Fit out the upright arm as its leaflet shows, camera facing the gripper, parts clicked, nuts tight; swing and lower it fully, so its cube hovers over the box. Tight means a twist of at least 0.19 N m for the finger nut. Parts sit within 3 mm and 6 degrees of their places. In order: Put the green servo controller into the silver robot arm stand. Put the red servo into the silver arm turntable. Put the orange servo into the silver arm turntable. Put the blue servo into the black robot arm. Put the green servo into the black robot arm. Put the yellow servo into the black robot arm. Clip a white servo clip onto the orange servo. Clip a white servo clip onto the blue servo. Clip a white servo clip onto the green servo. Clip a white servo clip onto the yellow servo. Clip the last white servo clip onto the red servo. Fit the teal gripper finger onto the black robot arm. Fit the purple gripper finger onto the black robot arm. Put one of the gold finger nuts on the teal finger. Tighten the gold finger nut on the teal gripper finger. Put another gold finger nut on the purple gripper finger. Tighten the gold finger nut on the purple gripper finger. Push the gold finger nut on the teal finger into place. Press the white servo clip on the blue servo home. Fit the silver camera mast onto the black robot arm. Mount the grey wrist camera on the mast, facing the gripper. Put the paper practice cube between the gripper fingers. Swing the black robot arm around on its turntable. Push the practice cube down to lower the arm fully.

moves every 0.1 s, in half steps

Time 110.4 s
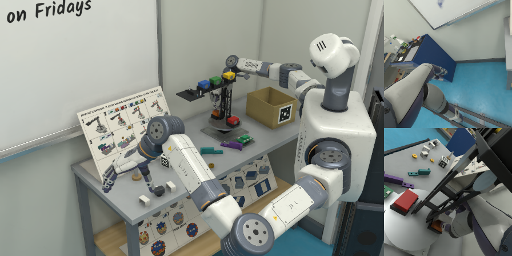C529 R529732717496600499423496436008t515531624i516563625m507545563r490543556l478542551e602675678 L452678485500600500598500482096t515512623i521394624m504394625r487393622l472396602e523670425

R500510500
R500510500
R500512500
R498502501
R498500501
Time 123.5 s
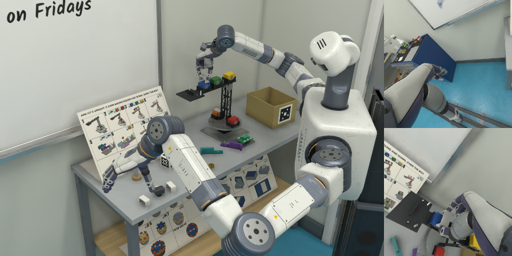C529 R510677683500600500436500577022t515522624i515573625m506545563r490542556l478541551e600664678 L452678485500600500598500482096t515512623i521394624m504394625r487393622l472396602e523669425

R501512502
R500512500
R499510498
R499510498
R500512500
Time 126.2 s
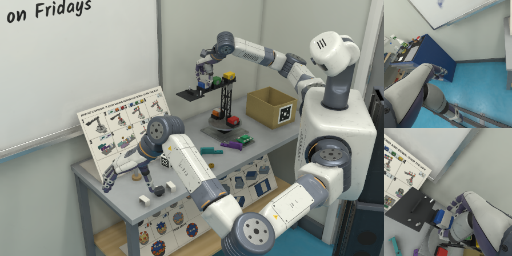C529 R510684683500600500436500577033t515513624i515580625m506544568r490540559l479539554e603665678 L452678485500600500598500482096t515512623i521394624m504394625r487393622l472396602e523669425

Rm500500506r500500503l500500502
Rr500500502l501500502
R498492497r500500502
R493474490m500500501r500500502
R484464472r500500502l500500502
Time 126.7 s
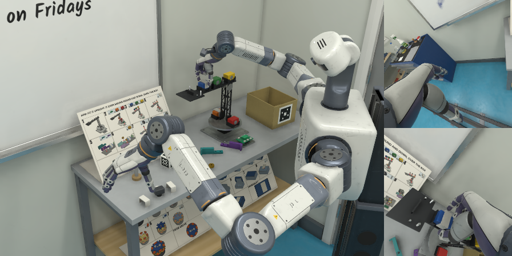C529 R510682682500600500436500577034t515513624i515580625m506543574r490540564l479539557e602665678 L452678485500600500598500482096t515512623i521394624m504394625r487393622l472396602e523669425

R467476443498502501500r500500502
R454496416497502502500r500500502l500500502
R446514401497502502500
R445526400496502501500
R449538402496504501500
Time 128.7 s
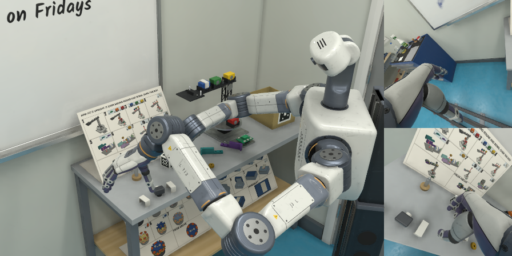C529 R477737599499600497443502582034t515513624i515580625m506543574r490540566l479539560e545695644 L452678485500600500598500482096t515512623i521394624m504394625r487393622l472396602e523669425

R490570445504510499500
R494554466503508501500
R496528483
R499508496
hold
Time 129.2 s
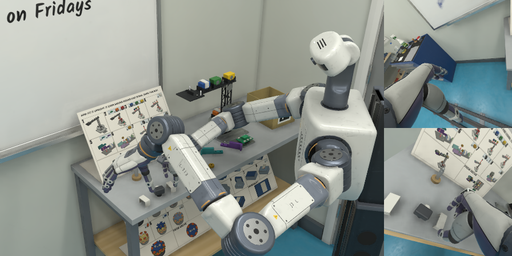C529 R475748591500600500448500585034t515513624i515580625m506543574r490540566l479539560e541700634 L452678485500600500598500482096t515512623i521394624m504394625r487393622l472396602e523669425

hold
R500522500501500497500t500502500i500498500
R502542499t500505500i500496500
R502538499t500501500i500500501
R500516500t500505500i500496500l500500499
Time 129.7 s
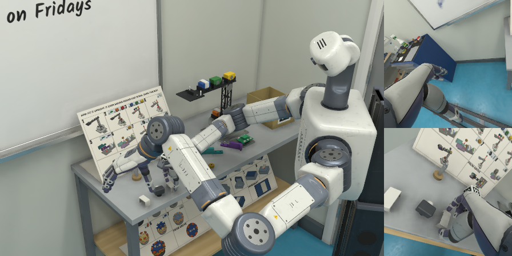C529 R476754591501600500448500585030t515516624i515577625m506543574r490540566l479539560e542702633 L452678485500600500598500482096t515512623i521394624m504394625r487393622l472396602e523669425

R500502500t500499500i500501500l501500500
hold
Rt500498500
Rt500505500i500495500
Rt500505500i500495500
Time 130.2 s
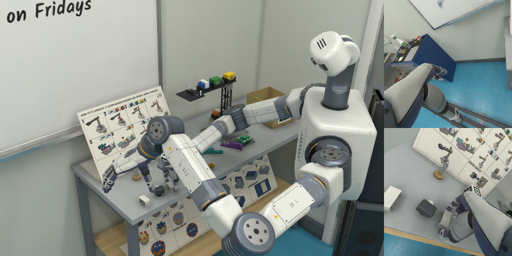C529 R476754591501600500448500585029t515516624i515577625m506543574r490540566l479539559e542702633 L452678485500600500598500482096t515512623i521394624m504394625r487393622l472396602e523669425

Rt500505500i500495500
Rt500504500i500495500
Rt500501500i500498500
Rt501505499i501494499m500500499r500500499l500500499
Rt500510498i501490498m500500497r500500497l500500497
Rt501511498i501489498
Rt500512498i501488498m500500497r500500497
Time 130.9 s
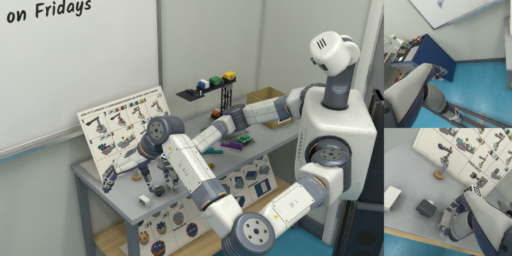C529 R476754591501600500448500585022t515521624i515572625m506543571r490540563l479539557e542702633 L452678485500600500598500482096t515512623i521394624m504394625r487393622l472396602e523669425

Rt501512498m500500497r500500497l501500497
R501492502m500500497
R503476505500498500500m500500497r500500497
R512458521498496501500m500500497r500500497l500500498
R523446542498492501500e522470555
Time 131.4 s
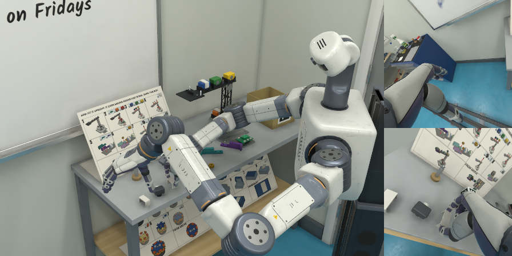C529 R477748594500600500446500584022t515521624i515572625m506543567r491540559l479539554e543701636 L452678485500600500598500482096t515512623i521394624m504394625r487393622l472396602e523669425

R535436561499490503500m500500497r500501498l500501498e535462575
R543430572499488503500
R548428576498488501500
R548428576498492501500m500501498r499501499l500501499
R548426576500494500500
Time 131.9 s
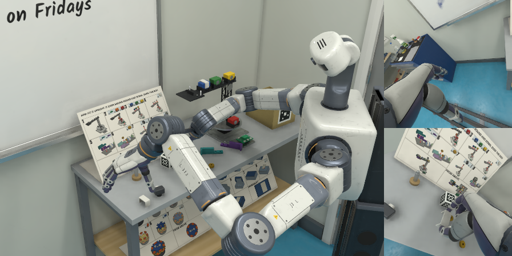C529 R488731611498600499439500579022t515521624i515572625m506544563r490541557l479541552e555692655 L452678485500600500598500482096t515512623i521394624m504394625r487393622l472396602e523669425

R546424577500496500500
R548426576m500501500r500501499l500501499e567448561
R548428576500498500500
R547426574
R547424574r500502499
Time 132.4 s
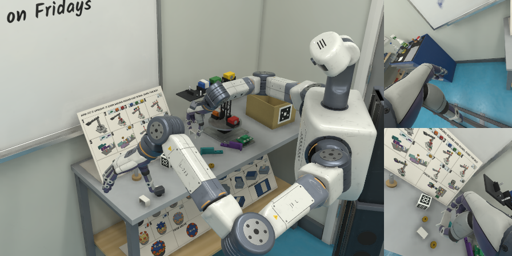C529 R500712630497600499437499578023t515521624i515572625m506545563r490542556l478542551e572680669 L452678485500600500598500482096t515512623i521394624m504394625r487393622l472396602e523669425

R547424574
R548424576
R548426576
R550426575
R548426576
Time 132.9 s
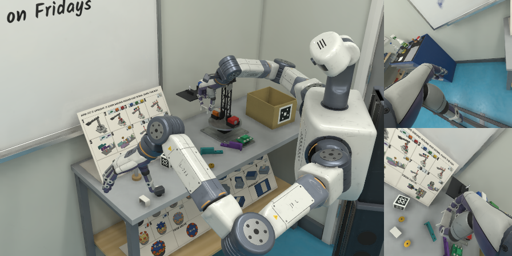C529 R512694649498600499437499578023t515521624i515572625m506545563r490543556l478542551e592670677 L452678485500600500598500482096t515512623i521394624m504394625r487393622l472396602e523669425

R546428577502498499500
R544430581
R543432582
R538438590
R530448595501500497500
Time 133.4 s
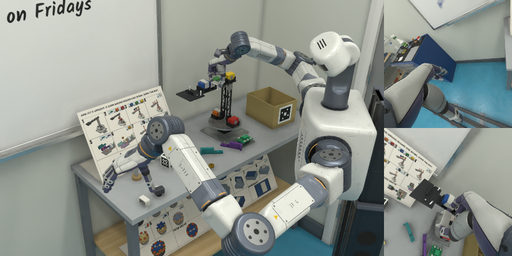C529 R523677670498600499437499577023t515521624i515572625m506545563r490543556l478542551e610663678 L452678485500600500598500482096t515512623i521394624m504394625r487393622l472396602e523669425

R518464603
R503482609501498497500
R493502601502498499500
R491514580502498499500
R494516549
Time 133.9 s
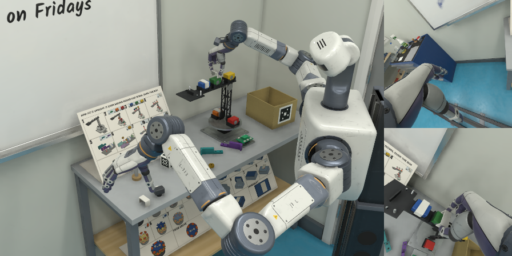C529 R523675693500600499435501576023t515521624i515572625m506545563r490543556l478542551e615662678 L452678485500600500598500482096t515512623i521394624m504394625r487393622l472396602e523669425

R497510521
R498502504503500501500
hold
hold
R500502500
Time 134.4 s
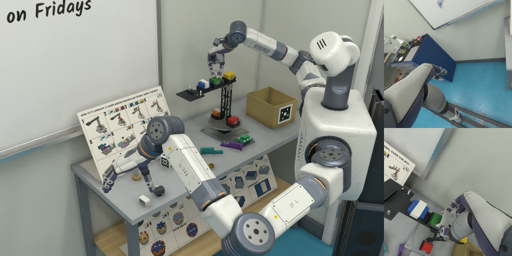C529 R523676695500600500435500576023t515521624i515572625m506545563r490543556l478542551e615662678 L452678485500600500598500482096t515512623i521394624m504394625r487393622l472396602e523669425

R499502498
R499504498
R499506498
R500510500
R500512500
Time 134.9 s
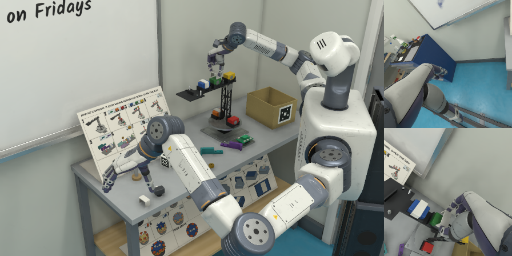C529 R523677694500600500435500576023t515521624i515572625m506545563r490543556l478542551e615662678 L452678485500600500598500482096t515512623i521394624m504394625r487393622l472396602e523669425

R500512500
R500510500
R500510500
R500512500
R500512500
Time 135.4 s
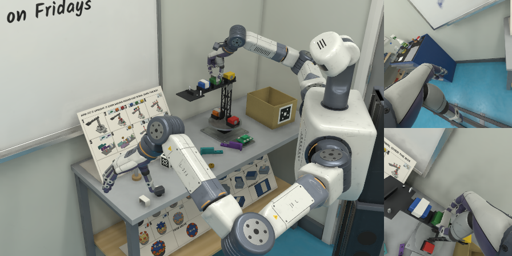C529 R523680694500600500435500576023t515521624i515572625m506545563r490543556l478542551e617662678 L452678485500600500598500482096t515512623i521394624m504394625r487393622l472396602e523669425

R500512500
R500510500
R500512500
R500512500
R500512500
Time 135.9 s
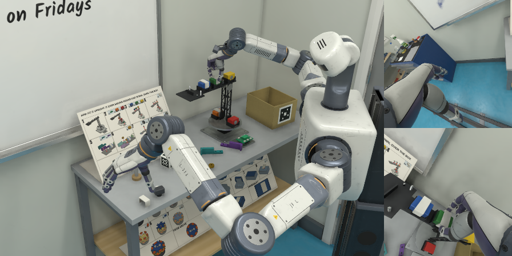C529 R523683694500600500435500576023t515521624i515572625m506545563r490543556l478542551e618661677 L452678485500600500598500482096t515512623i521394624m504394625r487393622l472396602e523669425

R500510500
hold
hold
R498500501
hold
hold
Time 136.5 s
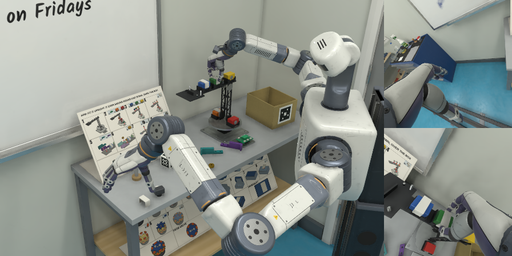C529 R523683694500600500435500576023t515521624i515572625m506545563r490543556l478542551e618661677 L452678485500600500598500482096t515512623i521394624m504394625r487393622l472396602e523669425

R500502500
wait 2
Rt501507499i501493499
Rt500501500i500499500
R499502498t500498500i500502500
Rt500496500i500504500
Rt500492500i500508500m500499502r500499501l500499501
Rm500499505r500499502
Rt500496500i500504500m500498507r500498506l500499504
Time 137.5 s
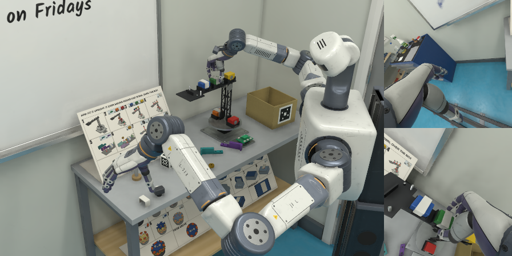C529 R523684694500600500435500576034t515513624i515580626m506544566r490542557l478541551e618661677 L452678485500600500598500482096t515512623i521394624m504394625r487393622l472396602e523669425

Rm500499507r500499504l500499504
Rm500500506r500498507l501498506
Rl501499504
R497492499r500499504l501499504
R493474493m500500501r500500502
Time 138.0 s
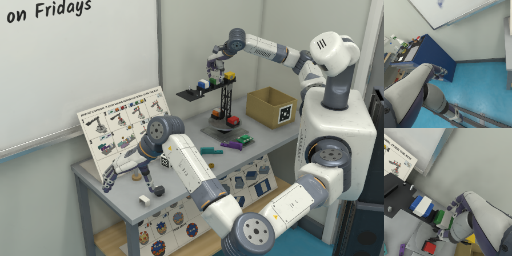C529 R523682694500600500435500576035t515513624i515581626m506544573r490540565l479539559e618661677 L452678485500600500598500482096t515512623i521394624m504394625r487393622l472396602e523669425

R480460477
R462462453
R443472432
R431486418
R428498413500498500500
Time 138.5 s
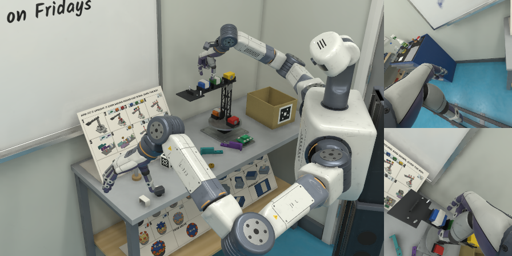C529 R511675680500600500435500576034t515513624i515581626m506543574r490540566l479539559e601665678 L452678485500600500598500482096t515512623i521394624m504394625r487393622l472396602e523669425

R432512408
R436526408
R441538412500498500500e428516483
R444548412e435516481
R447554413
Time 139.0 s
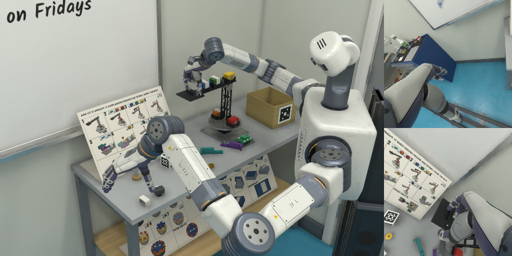C529 R495684658500600501434500575034t515513624i515581626m506543574r490540566l479539559e581669674 L452678485500600500598500482096t515512623i521394624m504394625r487393622l472396602e523669425

R451558412500498500500
R452560414
R455562414500498500500
R455560414
R455562414500498500500
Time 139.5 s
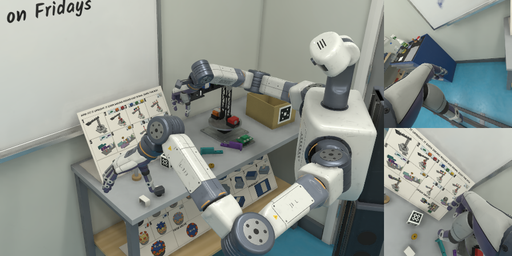C529 R484698636500600501433500574034t515513624i515581626m506543574r490540566l479539559e565677666 L452678485500600500598500482096t515512623i521394624m504394625r487393622l472396602e523669425

R455562414
R457562413498498501500e441526451
R459562412498498501500
R459560412
R459560412500498500500
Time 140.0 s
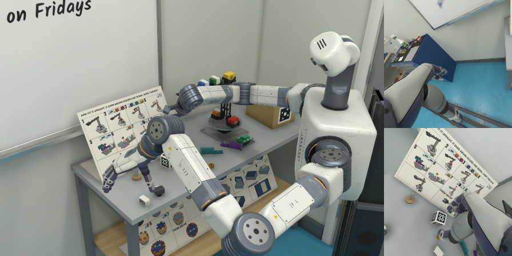C529 R473714615500600500432500573034t515513624i515581626m506543574r490540566l479539559e550685654 L452678485500600500598500482096t515512623i521394624m504394625r487393622l472396602e523669425

R457560413
R459560412
R460560414e456524431
R460562411e459520427
R459562412e461520423
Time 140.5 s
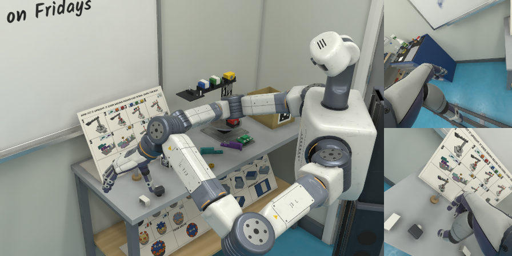C529 R463729593500600500432500573034t515513624i515581626m506543574r490540566l479539559e538691636 L452678485500600500598500482096t515512623i521394624m504394625r487393622l472396602e523669425

R459562412e465522418
R459560412e469520413
R459558412498498501500e472516411
R464556421
R473552441
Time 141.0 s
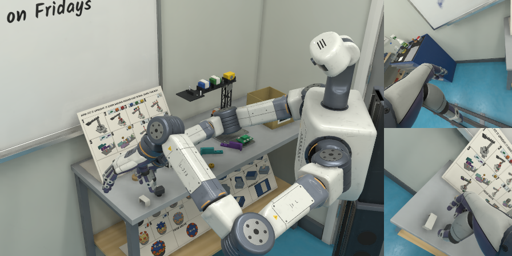C529 R453744572501600500431500573034t515513624i515581626m506543574r490540566l479539559e530696615 L452678485500600500598500482096t515512623i521394624m504394625r487393622l472396602e523669425

R483542463
R492524484
hold
hold
hold
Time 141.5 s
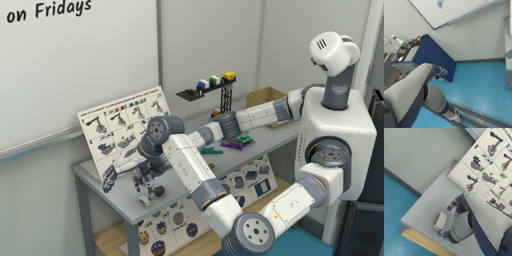C529 R451748569500600500431500572034t515513624i515581626m506543574r490540566l479539559e530698608 L452678485500600500598500482096t515512623i521394624m504394625r487393622l472396602e523669425

R500524500t500503500i500498500
R500544500t501505500i501496500
R502538499t501500500i500499500
R500514500t500505500i500495500
Rt500499500i500501500
hold
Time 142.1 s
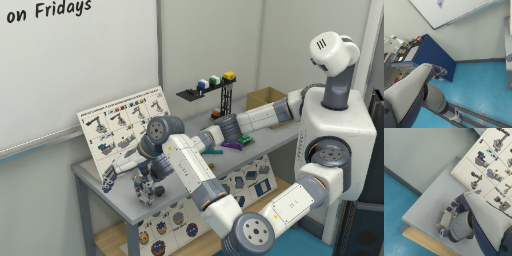C529 R451754569500600500431500572028t515517624i515576626m506543574r490540566l479539559e531700607 L452678485500600500598500482096t515512623i521394624m504394625r487393622l472396602e523669425

R500500500t500498500i500502500
Rt500505500i500494500
Rt500505500i500494500
Rt500505500i500494500
Rt500504500i500494500
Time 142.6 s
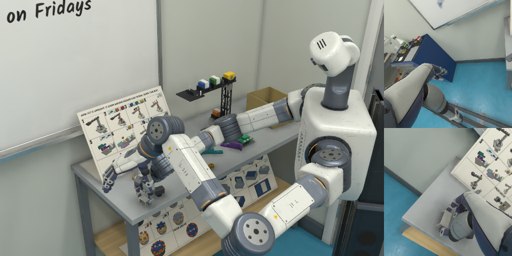C529 R451754569500600500431500573024t515519625i515573626m506543574r490540566l479539559e531700607 L452678485500600500598500482096t515512623i521394624m504394625r487393622l472396602e523669425

Rt500503499i500495499
Rt500507499i501492498m500500498r500500498l500501499
Rt501512498i502488497m500500497r500500497l500500497
Ri501489498m500500497l501500497
Rt501513498m500500497r500500497l501500497
Ri501489498m500500497r500500497l501501497
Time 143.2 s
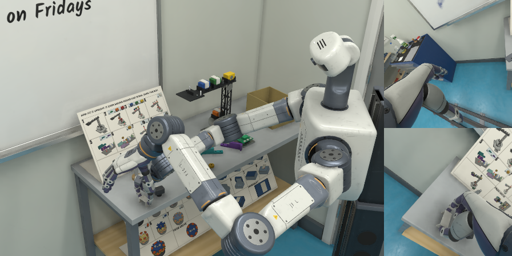C529 R451754569500600500431500572022t515520624i515571625m507544570r490540563l479539556e531700607 L452678485500600500598500482096t515512623i521394624m504394625r487393622l472396602e523669425

R501492502m500500497
R502476503m500500497r500500497l500500498
R510456515m500500497l500500498
R522442533m500500497r500501497l500500498e504480553
R538436557e514482579
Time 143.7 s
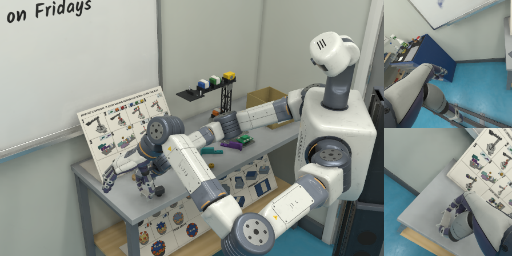C529 R453747572500600500431500572022t515520624i515572625m507544566r491540559l479540553e531698612 L452678485500600500598500482096t515512623i521394624m504394625r487393622l472396602e523669425

R549438573498500501500m500501498l500501499e525484596
R555442583m500501498r499501499
R558442587498500501500
R559444586
R558446584497500499500r500501499l500501499
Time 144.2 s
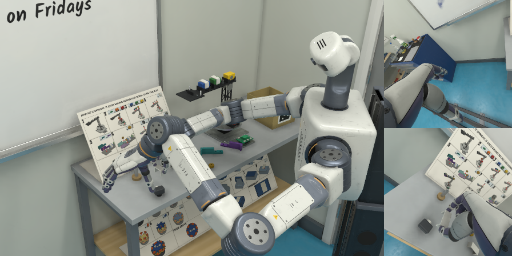C529 R466732591498600499431500572023t515520624i515572625m507545563r490542557l479541552e540695636 L452678485500600500598500482096t515512623i521394624m504394625r487393622l472396602e523669425

R558446584497500499500e555476586
R558444584e558470584
R558442584498500501500
R560442583
R560442583
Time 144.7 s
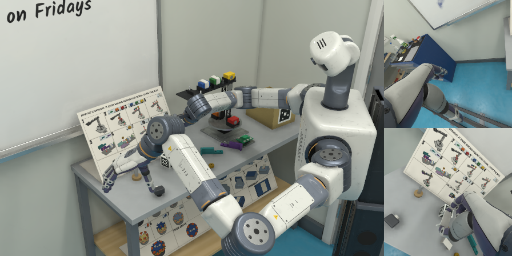C529 R481718612497600497431500572023t515520624i515572625m507545563r490542556l478542551e554689656 L452678485500600500598500482096t515512623i521394624m504394625r487393622l472396602e523669425

R559440581499500498500
R560440580
R559438578e578458556
R561438577
R561436577
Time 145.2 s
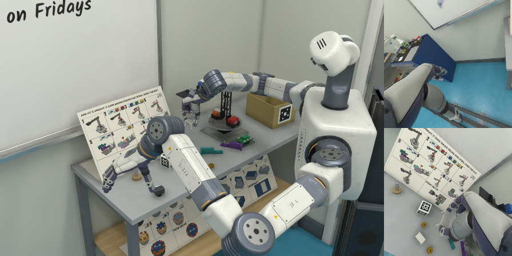C529 R496703632497600496431501572023t515520624i515572625m507545563r490542556l478542551e573679670 L452678485500600500598500482096t515512623i521394624m504394625r487393622l472396602e523669425

R561438574
R560436573498500501500
R561436574
R561436574499500498500
R561438577
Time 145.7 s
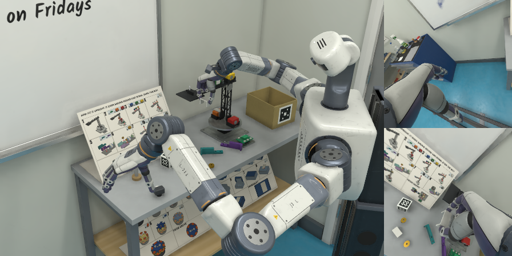C529 R511687650497600496431501572023t515520624i515572625m507545563r490542556l478542551e595670677 L452678485500600500598500482096t515512623i521394624m504394625r487393622l472396602e523669425

R560442580
R558448584502502499500
R557454589
R555462593502504499500
R552472600503504498500
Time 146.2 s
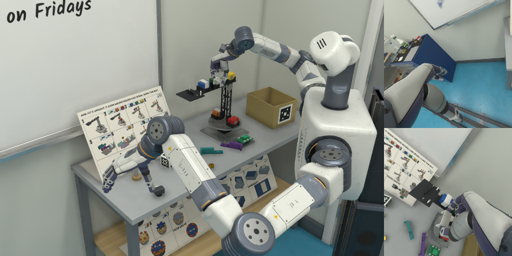C529 R526674671498600496432501573023t515520624i515572625m507545563r490542556l478542551e617661678 L452678485500600500598500482096t515512623i521394624m504394625r487393622l472396602e523669425

R545482604e564478488
R540494608503504498500e553486489
R536504608503504498500
R533510608503504498500
R530514595503504498500
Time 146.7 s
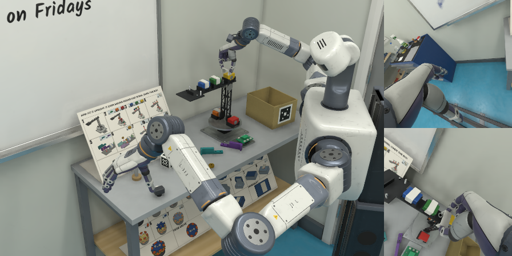C529 R536673698500600498434501575023t515520624i515572625m507545563r490542556l478542551e629657675 L452678485500600500598500482096t515512623i521394624m504394625r487393622l472396602e523669425

R524516575504504499500
R515516548
R507510522
hold
hold
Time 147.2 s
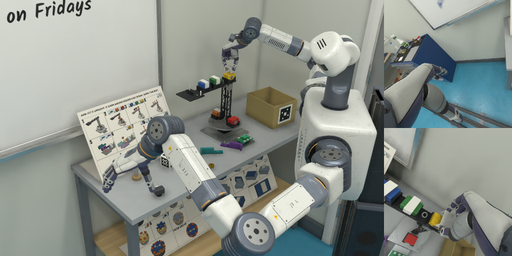C529 R540676709500600500435500576023t515520624i515572625m507545563r490542556l478542551e632656674 L452678485500600500598500482096t515512623i521394624m504394625r487393622l472396602e523669425

hold
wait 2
R498502501498500501500
R497504499
R499508498
R499510498
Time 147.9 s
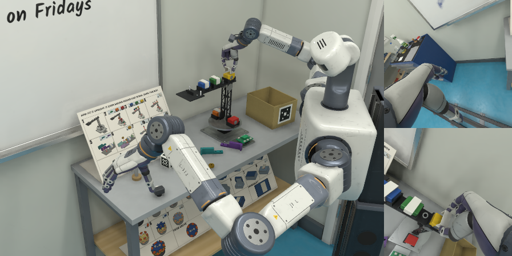C529 R539676709499600499435500576023t515520624i515572625m507545563r490542556l478542551e633656674 L452678485500600500598500482096t515512623i521394624m504394625r487393622l472396602e523669425

R500510500
R500510500
R500512500
R500512500
R500512500
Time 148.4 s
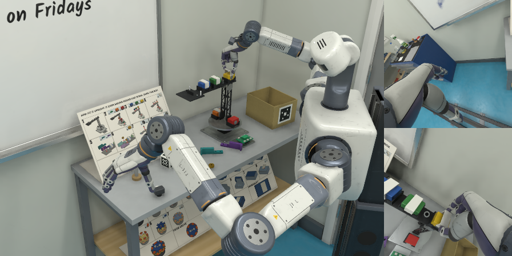C529 R539679709499600499435500576023t515520624i515572625m507545563r490542556l478542551e634655673 L452678485500600500598500482096t515512623i521394624m504394625r487393622l472396602e523669425

R500512500
R500512500
R500510500
R500510500
R500512500
